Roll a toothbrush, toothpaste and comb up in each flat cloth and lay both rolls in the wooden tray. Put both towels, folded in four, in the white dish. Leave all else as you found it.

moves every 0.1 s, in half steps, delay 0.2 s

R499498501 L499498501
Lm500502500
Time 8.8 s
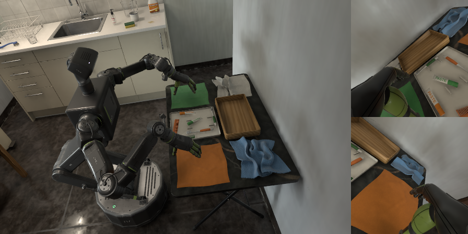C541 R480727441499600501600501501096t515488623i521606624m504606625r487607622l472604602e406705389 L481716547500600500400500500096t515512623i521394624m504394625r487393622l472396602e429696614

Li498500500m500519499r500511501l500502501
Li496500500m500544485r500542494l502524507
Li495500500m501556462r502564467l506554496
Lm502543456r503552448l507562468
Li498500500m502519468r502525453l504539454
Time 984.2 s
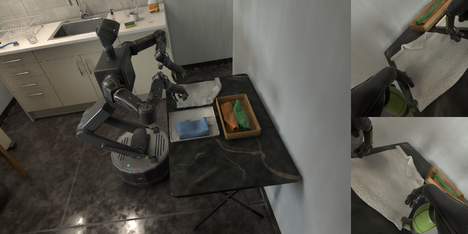C541 R471745569501600500598499521028t515525624i524569626m507568625r490540566l478539559e435698487 L470743620501600500402501517028t515475624i524432625m507432625r490460566l479461560e440694702

R496522499 L494524497501500501500
R497526500 L494528497
R497524500 L497524497
R497520500 L497520497
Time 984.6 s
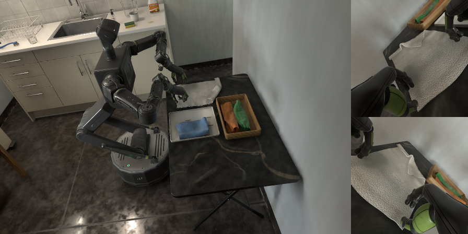C541 R471749569501600500598499521028t515525624i524569626m507568625r490540566l478539559e435699487 L470748620500600500402500517028t515475624i524432625m507432625r490460566l479461560e440696701

R497516500 L497516500
R497512500 L497512500
R499508501500500500500 L499510501
R499506501
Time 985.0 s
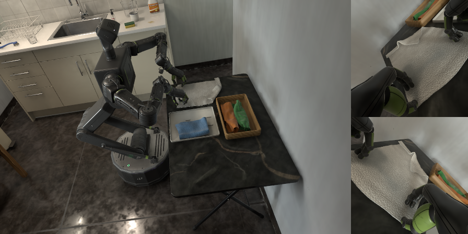C541 R471753569501600500598499521028t515525624i524569626m507568625r490540566l478539559e435702487 L469752620500600500402500517028t515475624i524432625m507432625r490460566l479461560e440699701

Rm500501501
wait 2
Rt500505500i500494499m500496500 Lt500496500i500505500m500504500
Ri500494500m500495500
Li500505500m500504500
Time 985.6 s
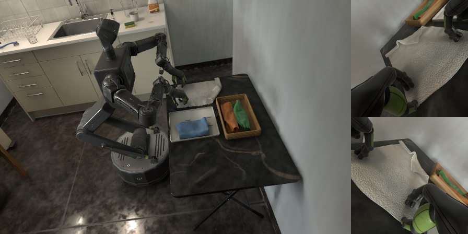C541 R471753569501600500598499521028t515525624i524568626m506568625r490540566l478539559e435702487 L469752620500600500402500517028t515475624i524432625m507432625r490460566l479461560e440699701

Rt500504500m500497500 Lt500496500i500503500m500504500
hold
Rt501509498i499495499m500496499r500500498l501501499 Lt500497499i499503499
Rt501514496i499492498m500493498r500500497l501500497 Lt500491497i499506498m499504498r500499498l501499498
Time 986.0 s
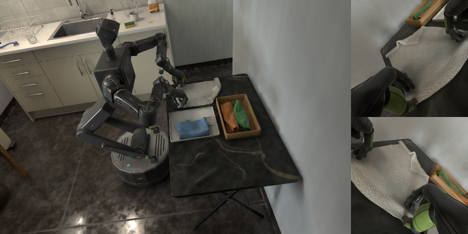C541 R471753569501600500598499521018t515530624i524563626m506563625r490540566l478539559e435702487 L470752620500600500402500517019t515471624i524437626m507437625r490460566l479461560e440699701

Rt501513496i499492498 Lt501486496i499509498m499507498r500500497
Rt501507498r500500497l501500497 Ll501500497
Rt500501500i500498499m500499500r500500497 Lr500500497l500500497
Rt500499501i500499500m500500501l500500498 Lt500495499r500500497
